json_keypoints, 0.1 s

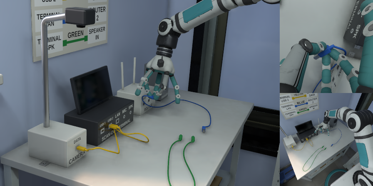R 695 -18 957, 3 31 -95, 85 -51 -14, 10, tips 0 -13 146, 89 -29 145, 7 11 146, -8 11 146, -89 -29 145. Camera 128 1145 1376, 45 -84 -30, -87 -49 5
{"arm": {"points": [692.2, -55.1, 1071.3, 682.5, -10.1, 959.5, 708.2, -25.5, 955.2], "thumb": [0.0, -13.0, 146.3], "index": [89.0, -29.4, 144.9], "middle": [7.4, 10.8, 146.4], "ring": [-7.9, 10.7, 145.9], "little": [-88.8, -28.9, 145.1]}}

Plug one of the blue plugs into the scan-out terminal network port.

{"arm": {"points": [709.5, -56.7, 1073.5, 704.6, -11.5, 962.0, 723.9, -16.7, 960.9], "thumb": [0.0, -5.5, 142.6], "index": [89.1, -29.4, 144.8], "middle": [3.9, 4.4, 142.7], "ring": [-5.7, 5.9, 143.1], "little": [-88.9, -28.9, 145.0]}}
